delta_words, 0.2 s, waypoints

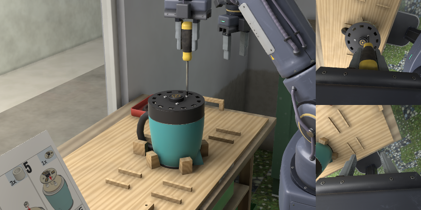R 228 398 1390, 0 100 0, 80 1 59, 56. L 70 316 1189, -1 100 -1, 93 1 -37, 29. Base. Camera 652, -1 38 93, 100 2 0

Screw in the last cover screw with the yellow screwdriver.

R right 0 L left 2 down 5 cw 30 tipright 1 close 29 B500500500
